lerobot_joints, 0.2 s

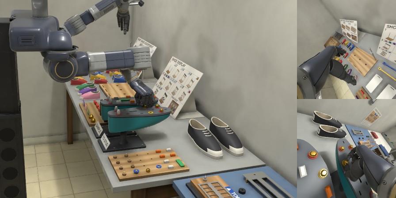R joints -9 91 -108 75 66 -100 133, 493 21 153, 4 -4 -100, 66 -75 6, 4, tips 12 33 106, 18 59 108, 6 45 63, -10 43 56, -22 41 51. L joints 56 100 -58 54 44 -104 53, 539 559 429, 0 0 -100, -34 -94 0, 96, tips 15 12 123, 21 -106 124, 4 -106 125, -13 -107 122, -28 -104 102. Torso joints 643. Base. Camera -42 -1451 753, 33 88 -33, 94 -33 6
{"right_j1.pos": -8.7, "right_j2.pos": 91.3, "right_j3.pos": -108.3, "right_j4.pos": 75.1, "right_j5.pos": 66.2, "right_j6.pos": -100.0, "right_j7.pos": 133.4, "right_grip.pos": 4, "right_thumb_x.pos": 11.9, "right_thumb_y.pos": 33.4, "right_thumb_z.pos": 106.3, "right_index_x.pos": 18.1, "right_index_y.pos": 59.4, "right_index_z.pos": 107.8, "right_middle_x.pos": 6.3, "right_middle_y.pos": 45.3, "right_middle_z.pos": 62.6, "right_ring_x.pos": -9.7, "right_ring_y.pos": 42.5, "right_ring_z.pos": 55.9, "right_little_x.pos": -21.8, "right_little_y.pos": 41.5, "right_little_z.pos": 51.0, "left_j1.pos": 56.2, "left_j2.pos": 100.3, "left_j3.pos": -57.6, "left_j4.pos": 54.1, "left_j5.pos": 44.0, "left_j6.pos": -103.5, "left_j7.pos": 53.5, "left_grip.pos": 100, "left_thumb_x.pos": 15.1, "left_thumb_y.pos": 12.0, "left_thumb_z.pos": 123.1, "left_index_x.pos": 21.1, "left_index_y.pos": -105.7, "left_index_z.pos": 124.2, "left_middle_x.pos": 4.0, "left_middle_y.pos": -106.2, "left_middle_z.pos": 125.3, "left_ring_x.pos": -12.5, "left_ring_y.pos": -106.9, "left_ring_z.pos": 121.5, "left_little_x.pos": -28.1, "left_little_y.pos": -104.4, "left_little_z.pos": 102.2, "t1.pos": 643.5, "forward.pos": 0.0, "left.pos": 0.0, "turn_left.pos": 0.0}

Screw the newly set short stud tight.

{"right_j1.pos": -10.8, "right_j2.pos": 90.2, "right_j3.pos": -107.2, "right_j4.pos": 70.2, "right_j5.pos": 68.0, "right_j6.pos": -102.8, "right_j7.pos": 135.5, "right_grip.pos": 0, "right_thumb_x.pos": 20.8, "right_thumb_y.pos": 51.1, "right_thumb_z.pos": 95.6, "right_index_x.pos": 22.0, "right_index_y.pos": 43.0, "right_index_z.pos": 97.3, "right_middle_x.pos": 6.4, "right_middle_y.pos": 44.5, "right_middle_z.pos": 63.2, "right_ring_x.pos": -9.8, "right_ring_y.pos": 42.4, "right_ring_z.pos": 55.9, "right_little_x.pos": -21.5, "right_little_y.pos": 41.5, "right_little_z.pos": 51.0, "left_j1.pos": 56.0, "left_j2.pos": 100.3, "left_j3.pos": -57.7, "left_j4.pos": 53.7, "left_j5.pos": 44.0, "left_j6.pos": -103.3, "left_j7.pos": 53.4, "left_grip.pos": 100, "left_thumb_x.pos": 15.1, "left_thumb_y.pos": 12.0, "left_thumb_z.pos": 123.1, "left_index_x.pos": 21.1, "left_index_y.pos": -105.7, "left_index_z.pos": 124.2, "left_middle_x.pos": 4.0, "left_middle_y.pos": -106.2, "left_middle_z.pos": 125.3, "left_ring_x.pos": -12.5, "left_ring_y.pos": -106.9, "left_ring_z.pos": 121.5, "left_little_x.pos": -28.1, "left_little_y.pos": -104.4, "left_little_z.pos": 102.2, "t1.pos": 643.4, "forward.pos": 0.1, "left.pos": 0.1, "turn_left.pos": 0.0}
